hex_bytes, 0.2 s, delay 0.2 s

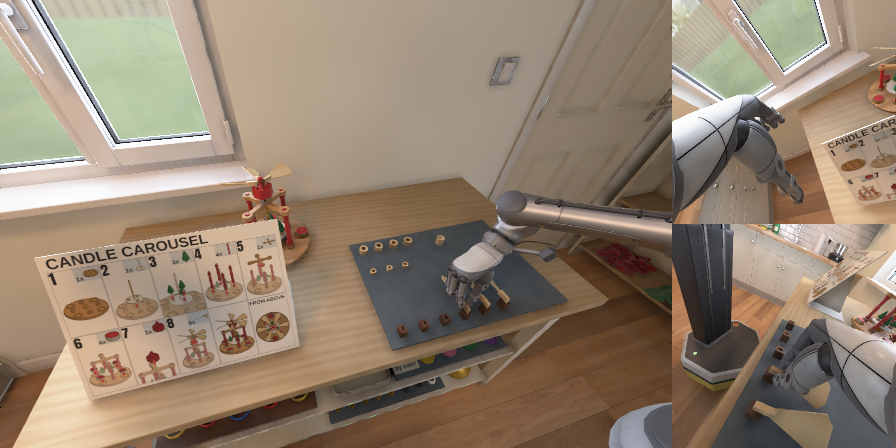R 314 557 348, 1 96 -27, -97 -6 -25, 0, tips 17 39 135, 17 60 136, 7 47 80, -11 43 71. L -539 161 234, 1 100 0, 41 0 -91, 104, tips 9 10 133, 25 -112 135, 6 -113 135, -11 -113 131. Base. Camera 1388, 0 66 75, 100 0 0

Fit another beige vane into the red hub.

80F8077CE800800800FFF8008008008008008008008017E98008017E8800800800800800800000800800800800800800800800800800800800800800800
